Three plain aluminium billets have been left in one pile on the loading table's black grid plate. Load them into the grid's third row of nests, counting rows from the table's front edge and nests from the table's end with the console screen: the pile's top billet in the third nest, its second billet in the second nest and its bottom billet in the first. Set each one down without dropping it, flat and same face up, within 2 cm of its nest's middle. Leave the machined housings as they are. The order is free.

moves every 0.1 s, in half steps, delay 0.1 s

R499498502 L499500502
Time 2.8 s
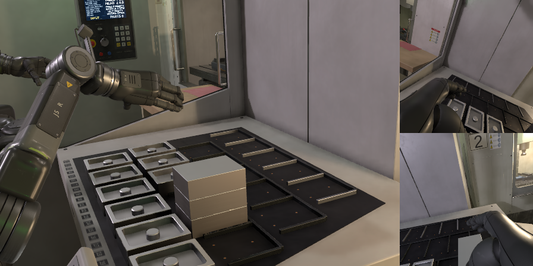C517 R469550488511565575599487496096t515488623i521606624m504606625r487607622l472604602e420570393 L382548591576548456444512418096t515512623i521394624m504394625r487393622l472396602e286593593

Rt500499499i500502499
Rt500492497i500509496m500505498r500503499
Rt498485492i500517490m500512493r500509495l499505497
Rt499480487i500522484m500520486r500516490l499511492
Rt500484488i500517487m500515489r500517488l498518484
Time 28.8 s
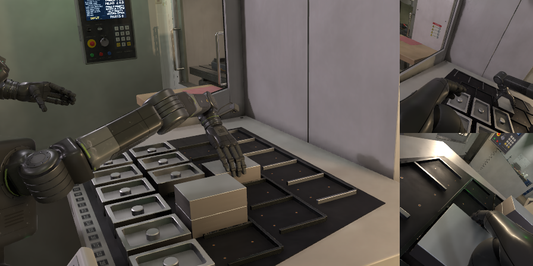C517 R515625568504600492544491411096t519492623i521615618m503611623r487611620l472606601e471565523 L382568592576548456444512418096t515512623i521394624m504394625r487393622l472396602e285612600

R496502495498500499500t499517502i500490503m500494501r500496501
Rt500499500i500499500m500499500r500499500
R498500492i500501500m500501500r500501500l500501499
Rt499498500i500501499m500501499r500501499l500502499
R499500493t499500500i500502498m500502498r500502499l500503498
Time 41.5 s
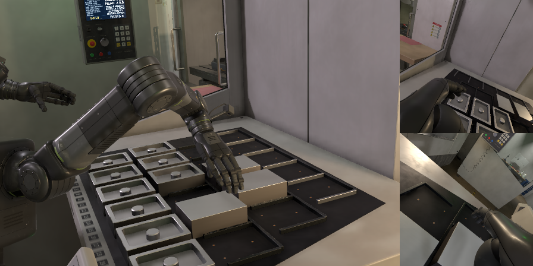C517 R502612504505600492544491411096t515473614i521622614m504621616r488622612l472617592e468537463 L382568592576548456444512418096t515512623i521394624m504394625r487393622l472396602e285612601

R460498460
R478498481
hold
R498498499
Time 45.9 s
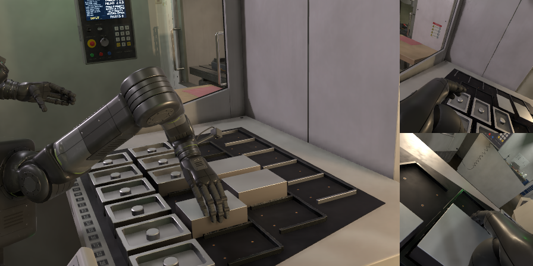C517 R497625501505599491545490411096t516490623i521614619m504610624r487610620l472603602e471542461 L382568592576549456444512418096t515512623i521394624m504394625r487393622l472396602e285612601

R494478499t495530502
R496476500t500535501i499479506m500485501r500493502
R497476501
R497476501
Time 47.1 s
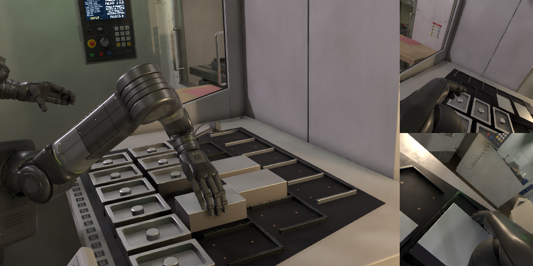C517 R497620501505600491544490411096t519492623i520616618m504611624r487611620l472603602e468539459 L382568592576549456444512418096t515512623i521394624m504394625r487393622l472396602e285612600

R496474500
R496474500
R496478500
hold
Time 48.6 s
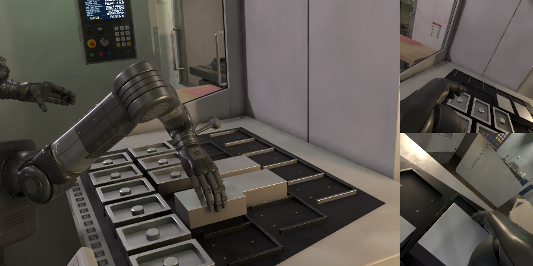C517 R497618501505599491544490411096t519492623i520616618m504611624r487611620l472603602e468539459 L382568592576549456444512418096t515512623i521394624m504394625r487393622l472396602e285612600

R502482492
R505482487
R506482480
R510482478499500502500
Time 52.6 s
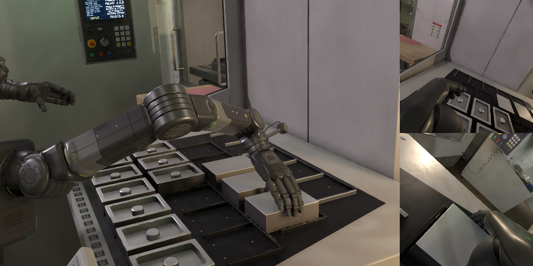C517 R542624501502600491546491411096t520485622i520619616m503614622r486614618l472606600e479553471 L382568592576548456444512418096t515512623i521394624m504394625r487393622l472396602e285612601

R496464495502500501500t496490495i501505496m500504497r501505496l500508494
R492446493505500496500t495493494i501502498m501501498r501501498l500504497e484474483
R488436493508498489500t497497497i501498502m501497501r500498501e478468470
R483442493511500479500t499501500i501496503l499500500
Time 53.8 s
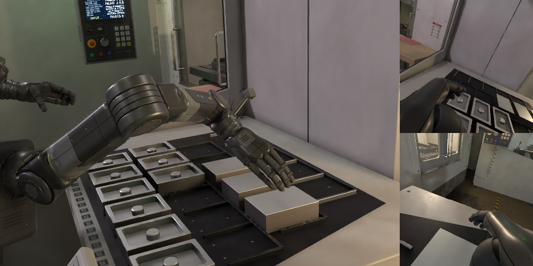C517 R536602498547586520543497410096t515479618i521615619m504615620r487615617l472610598e464542446 L382568592576548456444512418096t515512623i521394624m504394625r487393622l472396602e285612601

R481476492518500471500
R483478493517500473500
R485480494515500476500e483504473
R487484495510500481500e491514475
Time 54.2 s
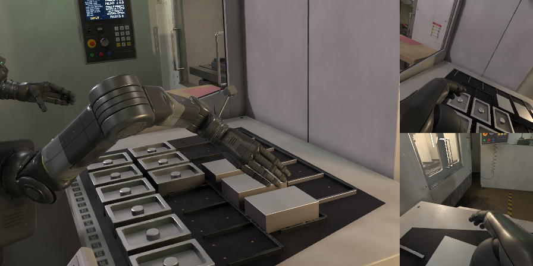C517 R534597497563572530543499410096t515479618i521615619m504615620r487615617l472610598e459542439 L382568592576548456444512418096t515512623i521394624m504394625r487393622l472396602e285612601

R490486497508500486500e497516480
Re501510489
hold
hold
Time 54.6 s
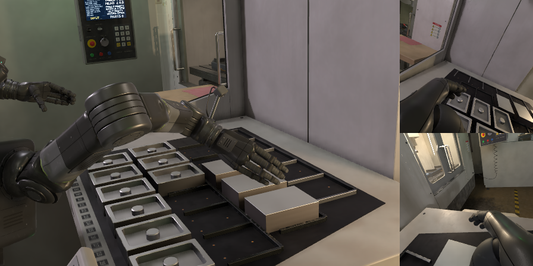C517 R533596497567567532543500410096t515479618i521615619m504615620r487615617l472610598e459544436 L382568592576548456444512418096t515512623i521394624m504394625r487393622l472396602e285612600

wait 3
R498496499
R499496497
R498496499501500498500
hold
hold
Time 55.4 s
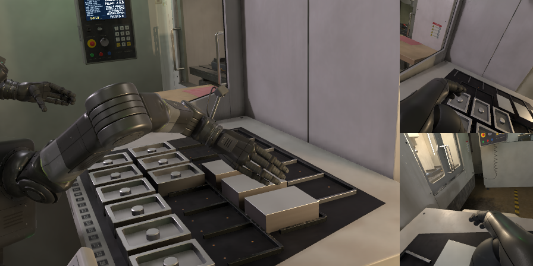C517 R533595497567566532543500410096t515479618i521615619m504615620r487615617l472610598e459544436 L382568592576548456444512418096t515512623i521394624m504394625r487393622l472396602e285612601

hold
hold
hold
hold
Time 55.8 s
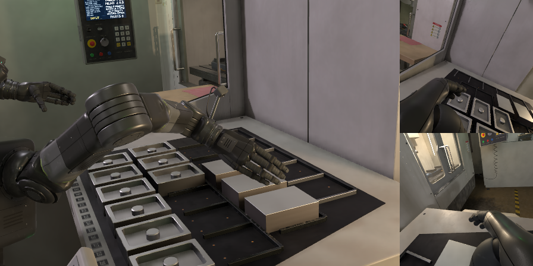C517 R533595497567566532543500410096t515479618i521615619m504615620r487615617l472610598e459544436 L382568592576548456444512418096t515512623i521394624m504394625r487393622l472396602e285612601

hold
hold
hold
hold
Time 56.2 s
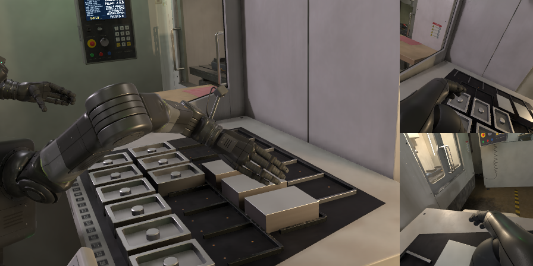C517 R533595497567567532543500410096t515479618i521615619m504615620r487615617l472610598e459544436 L382568592576548456444512418096t515512623i521394624m504394625r487393622l472396602e285612601

done
